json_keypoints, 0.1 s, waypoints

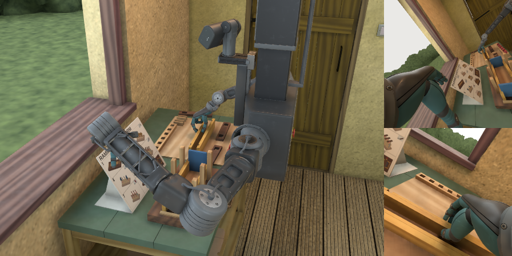R 413 -562 70, -2 13 -99, 100 1 -2, 21, tips 15 29 124, 24 65 126, 7 64 126, -10 40 66. L 470 328 433, 13 -23 -97, -48 84 -26, 96, tips 15 12 123, 21 -106 124, 4 -106 125, -13 -107 122. Base. Camera -97 1332 1104, 25 -85 -46, -96 -28 0
{"right": {"points": [415.8, -577.8, 189.1, 392.7, -562.6, 70.5, 433.3, -562.3, 69.6], "thumb": [15.0, 28.8, 124.5], "index": [23.9, 64.5, 125.8], "middle": [6.9, 64.4, 125.5], "ring": [-9.8, 40.1, 65.7]}, "left": {"points": [453.9, 355.5, 548.8, 441.9, 376.9, 417.8, 497.6, 279.8, 448.2], "thumb": [15.1, 12.0, 123.1], "index": [21.1, -105.7, 124.2], "middle": [4.0, -106.3, 125.3], "ring": [-12.5, -106.8, 121.6]}, "base": [0.0, 0.0, 0.000]}

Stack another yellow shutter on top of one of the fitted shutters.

{"right": {"points": [415.6, -577.7, 184.1, 392.3, -562.8, 65.5, 433.7, -562.2, 64.7], "thumb": [14.5, 28.3, 124.6], "index": [24.0, 65.0, 125.8], "ring": [-9.8, 40.1, 65.8]}, "left": {"points": [454.7, 355.0, 549.0, 441.4, 376.9, 418.2, 497.8, 279.9, 447.7]}, "base": [0.8, 0.1, 0.000]}
